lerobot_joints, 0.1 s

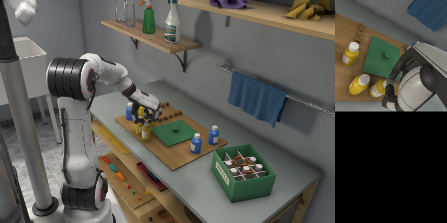R joints -56 -3 119 -60 67 72, 422 325 102, 0 0 -100, 97 -23 0, 5, tips 24 47 155, 26 84 157, 9 62 95, -14 57 85, -30 57 77. Torso joints 343. Base. Camera -40 -658 787, 44 75 -50, 88 -48 4
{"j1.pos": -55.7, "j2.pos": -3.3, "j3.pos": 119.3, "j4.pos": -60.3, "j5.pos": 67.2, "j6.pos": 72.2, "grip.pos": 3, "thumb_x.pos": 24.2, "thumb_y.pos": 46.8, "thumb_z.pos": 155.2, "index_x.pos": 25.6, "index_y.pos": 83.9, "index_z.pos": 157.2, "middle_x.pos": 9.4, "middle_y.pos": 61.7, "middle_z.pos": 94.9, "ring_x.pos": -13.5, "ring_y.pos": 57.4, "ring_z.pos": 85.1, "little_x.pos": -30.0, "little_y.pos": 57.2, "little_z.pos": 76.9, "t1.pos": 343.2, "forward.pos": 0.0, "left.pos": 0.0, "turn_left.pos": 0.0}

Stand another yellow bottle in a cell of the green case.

{"j1.pos": -52.8, "j2.pos": -6.8, "j3.pos": 119.0, "j4.pos": -59.1, "j5.pos": 68.5, "j6.pos": 66.4, "grip.pos": 0, "thumb_x.pos": 25.0, "thumb_y.pos": 54.6, "thumb_z.pos": 151.0, "index_x.pos": 26.4, "index_y.pos": 76.9, "index_z.pos": 152.8, "middle_x.pos": 9.4, "middle_y.pos": 62.2, "middle_z.pos": 90.9, "ring_x.pos": -14.6, "ring_y.pos": 58.4, "ring_z.pos": 81.1, "little_x.pos": -30.0, "little_y.pos": 58.2, "little_z.pos": 73.9, "t1.pos": 343.3, "forward.pos": 0.1, "left.pos": -0.2, "turn_left.pos": 0.0}
